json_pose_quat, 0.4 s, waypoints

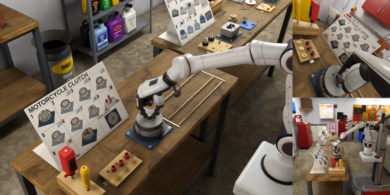R 624 169 109, 0 2 -100, 88 47 1, 7, tips 22 44 176, 22 82 178, 10 64 90, -14 60 80, -31 59 73. Base. Camera -9 1026 1108, 46 -61 -65, -80 -61 0
{"arm": {"position": [0.624, 0.169, 0.109], "rotation": [0.005, -0.513, -0.859, -0.007], "gripper": 0.007, "thumb": [0.022, 0.044, 0.176], "index": [0.022, 0.082, 0.178], "middle": [0.010, 0.064, 0.090], "ring": [-0.014, 0.060, 0.080], "little": [-0.031, 0.059, 0.073]}, "base": [0.000, 0.000, 0.000]}

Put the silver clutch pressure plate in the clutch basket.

{"arm": {"position": [0.624, 0.169, 0.093], "gripper": 0.000, "thumb": [0.023, 0.062, 0.171], "index": [0.025, 0.065, 0.172], "middle": [0.009, 0.063, 0.090], "ring": [-0.014, 0.060, 0.079]}}
